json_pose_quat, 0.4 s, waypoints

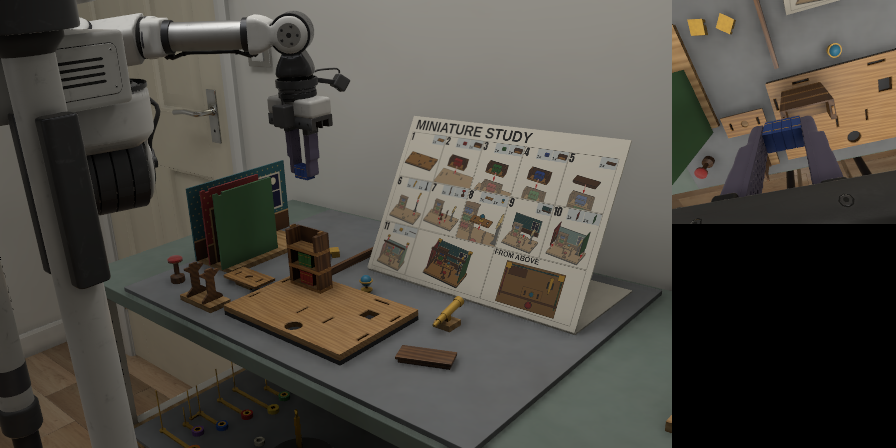R 626 60 230, 1 0 -100, -2 -100 -1, 31. Base. Camera -173 -848 543, 65 68 -33, 71 -70 -7
{"arm": {"position": [0.626, 0.060, 0.230], "rotation": [0.002, -1.000, 0.010, -0.007], "gripper": 0.031}, "base": [0.000, 0.000, 0.000]}

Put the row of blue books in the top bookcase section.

{"arm": {"position": [0.595, 0.033, 0.163], "rotation": [0.000, -1.000, -0.003, -0.003], "gripper": 0.000}}
